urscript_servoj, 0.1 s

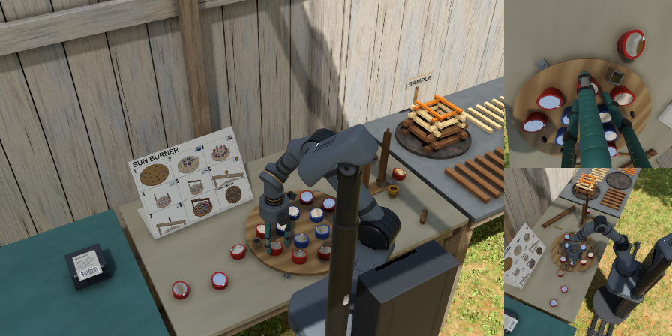R joints 54 -81 35 110 -11 40 -133, 470 37 54, 1 0 -100, 50 86 0, 64. Torso joints 748. Base. Camera -670 672 1409, 71 -35 -62, -47 -88 -4
servoj([0.9381, -1.4154, 0.6068, 1.9254, -0.1839, 0.7002, -2.3146])
rq_move(128)
set_torso([0.748])
set_base([0.000, 0.000, 0.0000])

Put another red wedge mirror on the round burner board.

servoj([0.8901, -1.3863, 0.5347, 1.9012, -0.2157, 0.8245, -2.3154])
